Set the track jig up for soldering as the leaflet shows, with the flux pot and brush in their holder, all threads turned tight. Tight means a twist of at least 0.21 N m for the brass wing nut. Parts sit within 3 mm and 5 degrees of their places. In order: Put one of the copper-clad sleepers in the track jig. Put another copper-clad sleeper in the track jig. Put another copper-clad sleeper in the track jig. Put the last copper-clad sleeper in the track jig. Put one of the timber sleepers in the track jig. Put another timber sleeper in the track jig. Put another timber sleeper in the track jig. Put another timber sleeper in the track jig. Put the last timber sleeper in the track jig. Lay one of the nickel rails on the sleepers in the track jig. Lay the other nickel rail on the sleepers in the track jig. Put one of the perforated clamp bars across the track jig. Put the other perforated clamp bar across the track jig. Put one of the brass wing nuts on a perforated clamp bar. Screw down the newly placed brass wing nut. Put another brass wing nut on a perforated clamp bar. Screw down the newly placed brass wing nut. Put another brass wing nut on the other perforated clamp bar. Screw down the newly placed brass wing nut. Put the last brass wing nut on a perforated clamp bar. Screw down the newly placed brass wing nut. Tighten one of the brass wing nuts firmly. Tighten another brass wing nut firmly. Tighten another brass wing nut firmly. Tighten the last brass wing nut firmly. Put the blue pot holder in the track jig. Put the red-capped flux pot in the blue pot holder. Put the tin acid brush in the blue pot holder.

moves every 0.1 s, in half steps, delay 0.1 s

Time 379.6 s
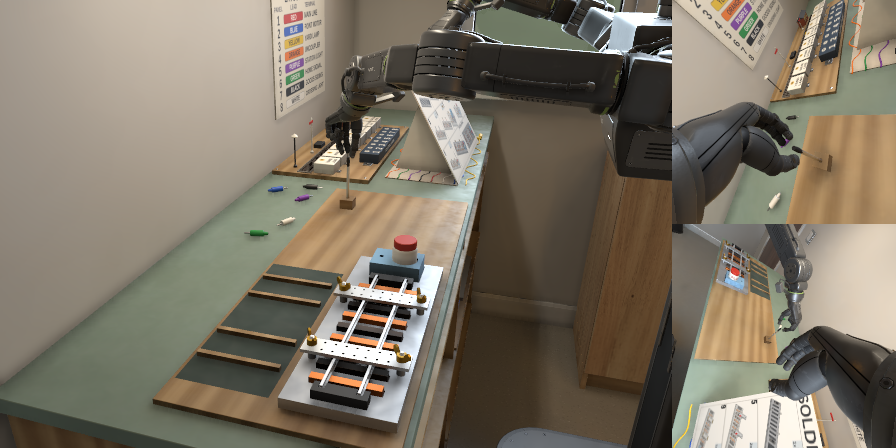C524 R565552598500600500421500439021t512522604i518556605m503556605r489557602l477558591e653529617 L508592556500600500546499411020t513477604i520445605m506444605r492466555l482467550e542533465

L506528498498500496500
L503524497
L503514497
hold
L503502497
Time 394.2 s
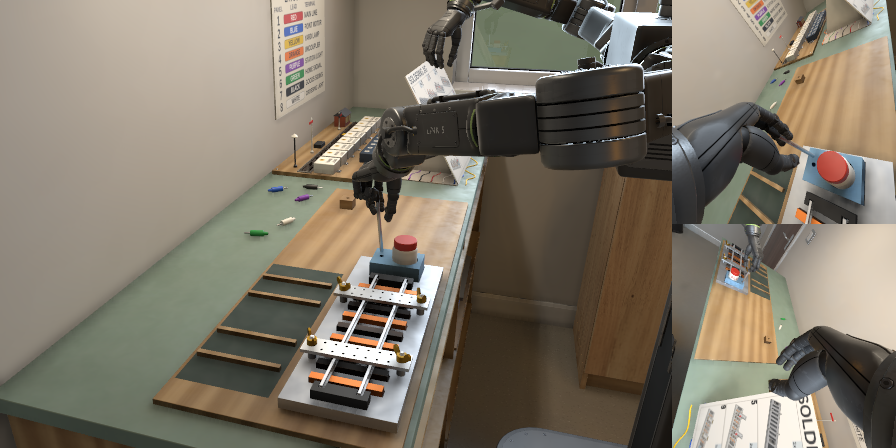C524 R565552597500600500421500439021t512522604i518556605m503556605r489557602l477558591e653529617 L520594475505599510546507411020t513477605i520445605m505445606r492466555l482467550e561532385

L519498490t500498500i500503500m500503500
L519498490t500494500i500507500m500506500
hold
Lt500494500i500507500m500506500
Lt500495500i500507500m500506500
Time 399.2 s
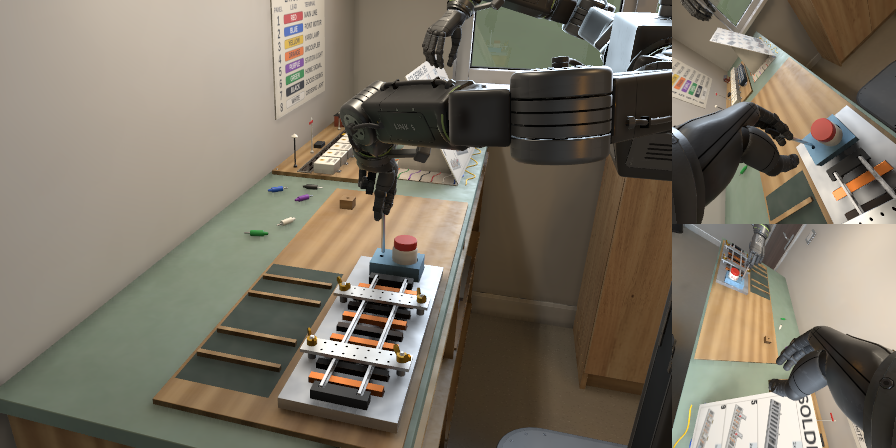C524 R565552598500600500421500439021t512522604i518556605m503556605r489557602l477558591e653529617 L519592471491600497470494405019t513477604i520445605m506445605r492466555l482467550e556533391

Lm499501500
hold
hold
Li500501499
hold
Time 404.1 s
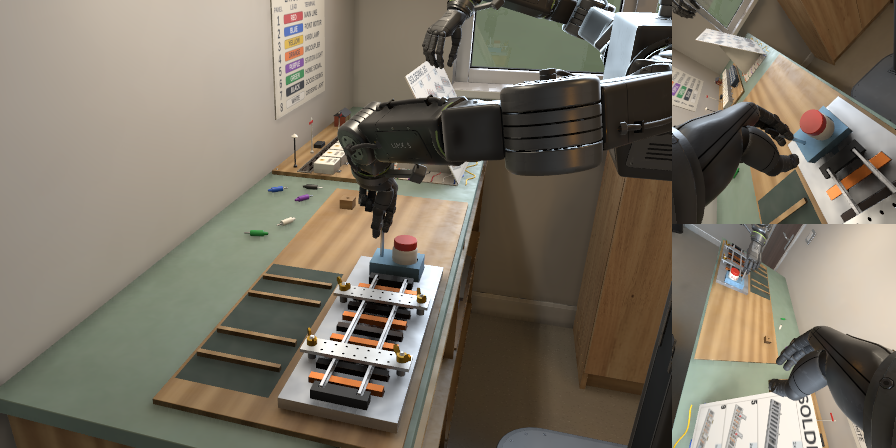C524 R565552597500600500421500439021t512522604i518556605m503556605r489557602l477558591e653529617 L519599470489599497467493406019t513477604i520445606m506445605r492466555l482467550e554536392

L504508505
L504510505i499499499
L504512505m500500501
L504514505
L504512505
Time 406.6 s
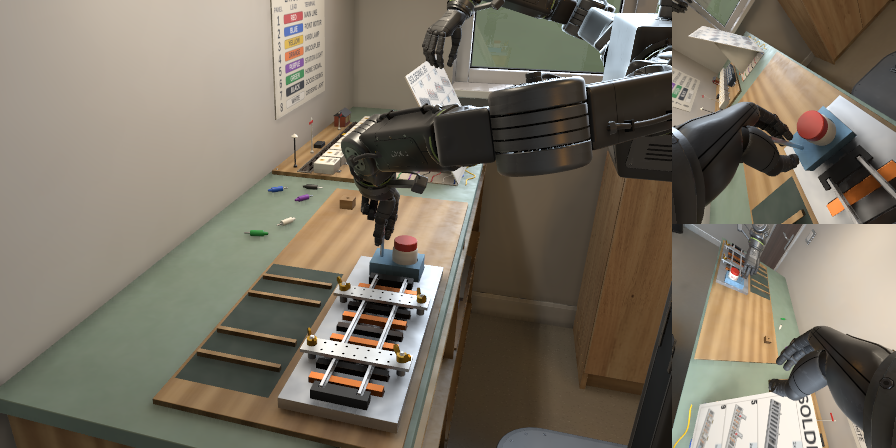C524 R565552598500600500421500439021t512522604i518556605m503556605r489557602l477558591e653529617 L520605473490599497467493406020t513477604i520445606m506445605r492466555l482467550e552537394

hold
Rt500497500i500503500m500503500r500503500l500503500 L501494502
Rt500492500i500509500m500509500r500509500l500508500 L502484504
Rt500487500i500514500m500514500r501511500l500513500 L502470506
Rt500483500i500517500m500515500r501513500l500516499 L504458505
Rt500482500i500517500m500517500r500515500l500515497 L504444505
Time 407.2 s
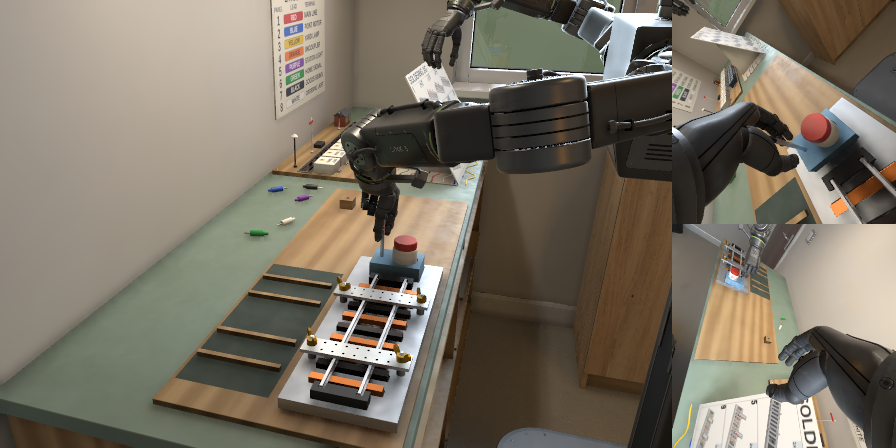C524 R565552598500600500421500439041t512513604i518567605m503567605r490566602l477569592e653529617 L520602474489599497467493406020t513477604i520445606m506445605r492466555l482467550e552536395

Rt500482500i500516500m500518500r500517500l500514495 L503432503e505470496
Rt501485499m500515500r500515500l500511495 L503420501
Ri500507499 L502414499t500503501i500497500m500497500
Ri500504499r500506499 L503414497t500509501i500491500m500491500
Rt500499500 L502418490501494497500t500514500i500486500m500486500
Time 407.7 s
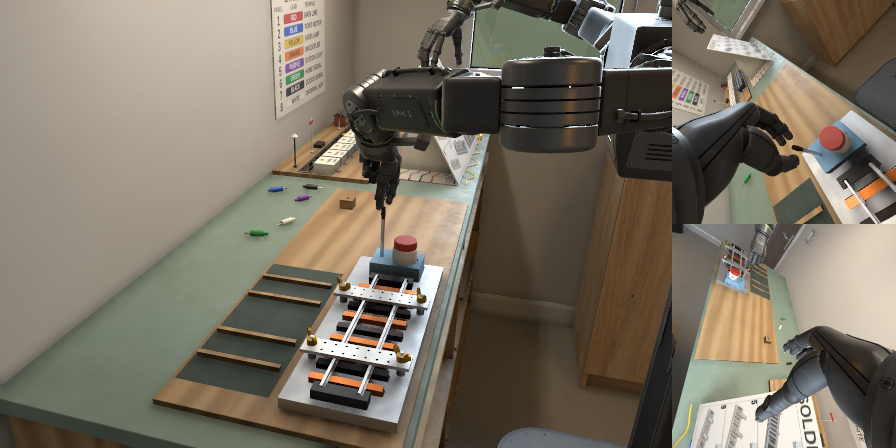C524 R565552598500600500421500439080t513490603i518587605m503589606r490587603l477588586e653529617 L520587475489599497467493406023t513478605i520443606m506443605r492466555l482467550e554531393

Rr500502500 L499432472503482497500t500517500i500484500m500483500
L496448454504468494500t500518500i500483500m499483500
L496468439506460493500t500517499i500483499m499483499
L494486431506454493500t500515498i500486498m500485499e552502448
L494498431506454493500e552508449
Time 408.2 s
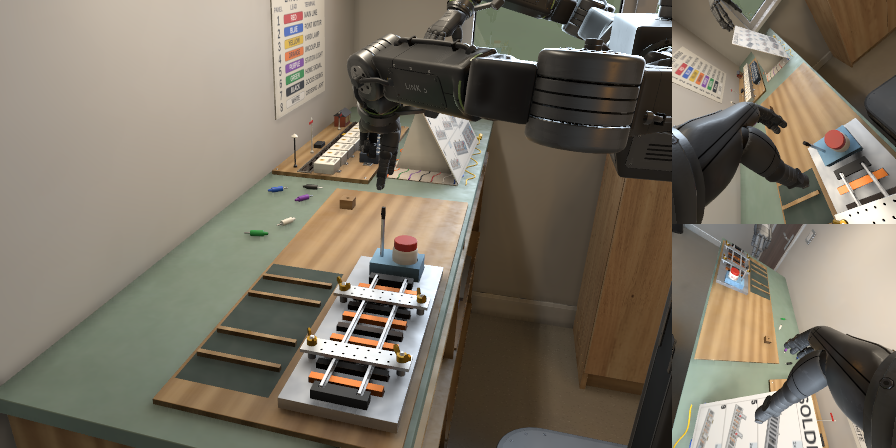C524 R565552598500600500421500439080t513489603i518589604m503589606r490590602l477588586e653529617 L520575467493600498484497401074t513504605i520417605m505417605r492466555l482467550e559529387

L492506431504452494500i500496499m500495500
L492514431504454494500
L493522433504454494500
L496532439504460494500
L498538451502466495500
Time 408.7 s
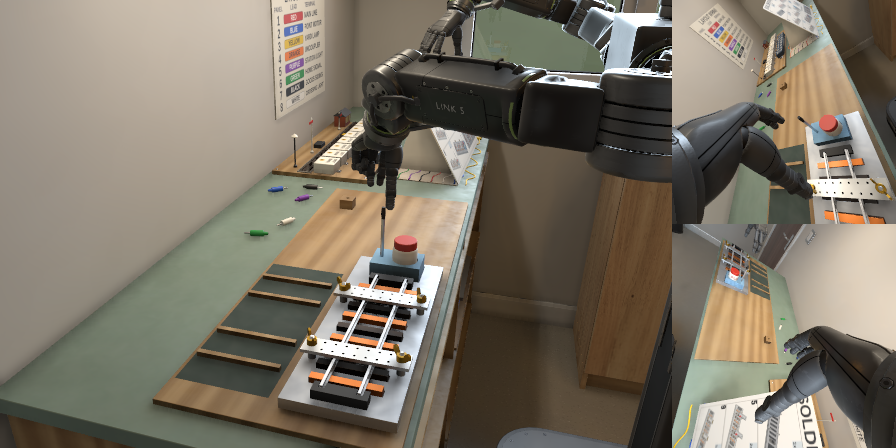C524 R565552597500600500421500439080t513489603i518589604m503589606r490590602l477588586e653529617 L518577455497600499514500401081t513511603i520411604m505410605r492466555l482467550e570532377

L498538466500478496500
L499532483499488498500
L501520493
L501510497
hold
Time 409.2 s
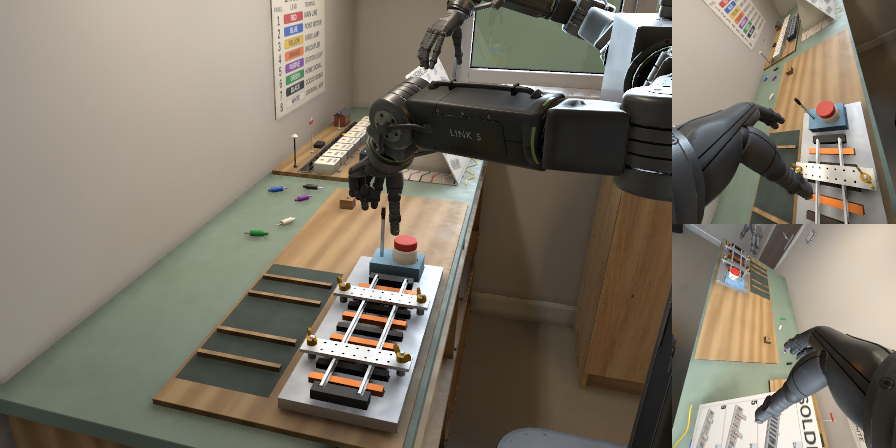C524 R565552597500600500421500439080t513489603i518589604m503589606r490590602l477588586e653529617 L517584448500600500530500404081t513511603i520411604m505410605r492466555l482467550e575535374

hold
hold
hold
hold
R503500501
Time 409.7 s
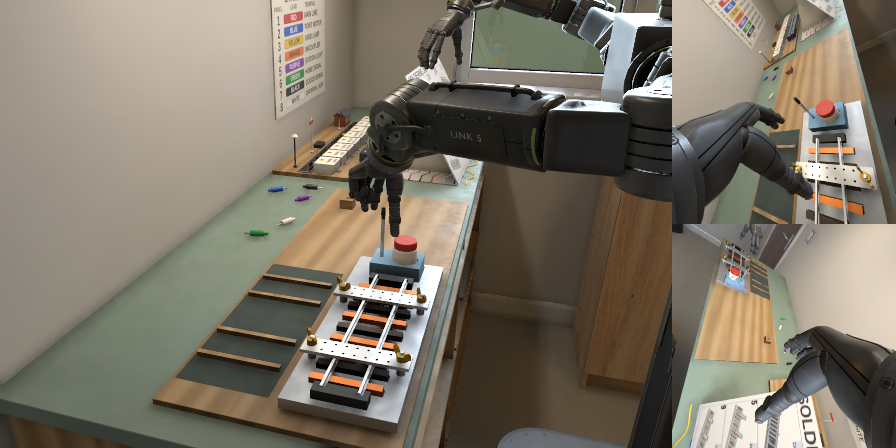C524 R565552597500600500421500439080t513489603i518589604m503589606r490590602l477588586e653529617 L517585448500600500530500404081t513511603i520411604m505410605r492466555l482467550e575535374

hold
hold
hold
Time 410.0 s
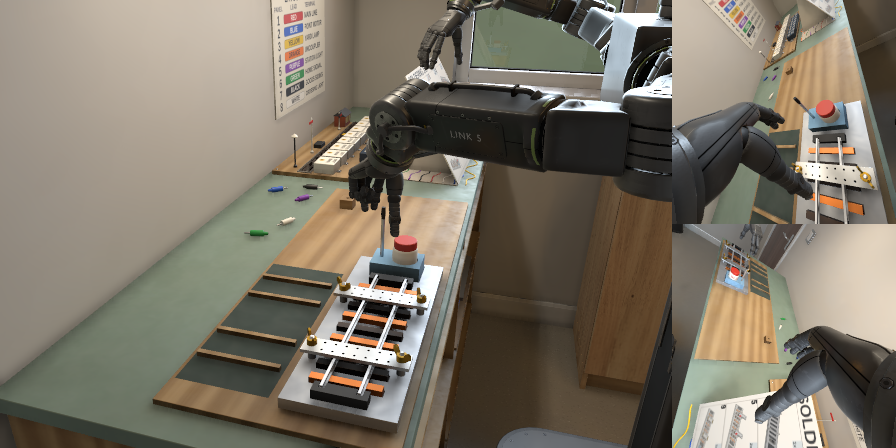C524 R565552598500600500421500439080t513489603i518589604m503589606r490590602l477588586e653529617 L517585448500600500530500404081t513511603i520411604m505410605r492466555l482467550e575535374

hold
hold
hold
hold
hold
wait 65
done
